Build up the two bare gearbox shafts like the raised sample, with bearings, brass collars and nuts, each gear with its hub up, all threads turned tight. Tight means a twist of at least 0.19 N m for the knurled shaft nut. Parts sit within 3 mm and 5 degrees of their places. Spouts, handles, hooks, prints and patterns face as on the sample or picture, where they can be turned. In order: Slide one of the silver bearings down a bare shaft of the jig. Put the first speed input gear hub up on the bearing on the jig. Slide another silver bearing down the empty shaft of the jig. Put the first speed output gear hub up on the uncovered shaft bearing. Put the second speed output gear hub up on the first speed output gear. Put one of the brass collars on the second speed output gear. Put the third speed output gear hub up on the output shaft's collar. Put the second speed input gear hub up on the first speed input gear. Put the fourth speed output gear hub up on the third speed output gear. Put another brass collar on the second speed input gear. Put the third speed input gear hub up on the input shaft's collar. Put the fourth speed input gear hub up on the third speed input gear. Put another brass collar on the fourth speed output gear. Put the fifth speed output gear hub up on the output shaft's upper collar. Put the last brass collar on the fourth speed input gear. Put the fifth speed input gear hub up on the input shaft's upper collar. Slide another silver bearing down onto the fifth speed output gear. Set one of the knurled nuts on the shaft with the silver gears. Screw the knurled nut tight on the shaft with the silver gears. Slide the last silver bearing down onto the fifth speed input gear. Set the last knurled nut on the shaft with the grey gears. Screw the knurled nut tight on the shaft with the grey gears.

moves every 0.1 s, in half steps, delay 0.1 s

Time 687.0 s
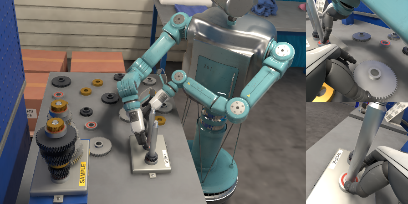C535 R516713482542590496493499400013t521527623i515567625m507544571e505689577 L510716536437577515524500597064t515506624i515400625m507456574e607692514

R507512504t495505500i501493499m499500500
R505502505t494496501i500502500m499500502
R498498506498502501500t495491501i500506500m500499504
R485492508491504504500t496490501i500506500
R470482519488504505500t497490501i500505500m500500502
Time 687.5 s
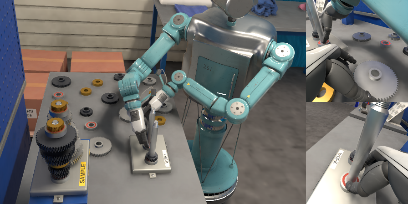C535 R515711483541591494492497400021t516522624i515572625m506543574e504690579 L510716535438577515524500597064t515506624i515400625m507456574e607692514

R458478532488506505500t499496500
R450478552487506503500t500499500
R447484572487506501500t500497500i500504500
R449492585490504499500t500492500i500509500
R458500590494504498500t500487500i500514500
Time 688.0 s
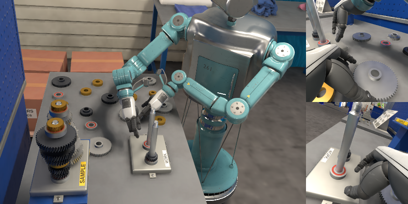C535 R503706498538591481487485402031t515515624i515578625m506543574e497694597 L510716536438577516524500597064t515506624i515400625m507456574e607692514

R465506590497504495500t500483500i500517500
R466510590498504491500t500482500i500516500
R468514591502504486500i500511500
R470518591505502483500
R471522589507502481500
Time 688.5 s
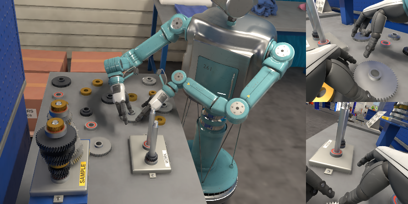C535 R495708520544587479482485403063t515494625i515600625m506543574e495695622 L510716536438577516524500597064t515506624i515400625m507456574e607692514

R472526584508504479500
R478530573510504478500
R482532555510504478500
R489530532509502482500
R494526515508502486500
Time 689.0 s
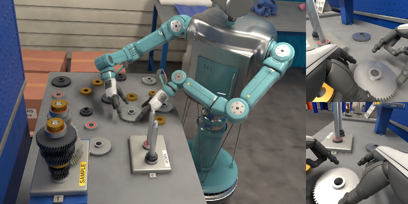C535 R489715539559579483477496403064t515493624i515600625m506543574e496694634 L510716536438577516524500597064t515506624i515400625m507456574e607692514

R498514506
hold
hold
hold
R502504499 L500508500
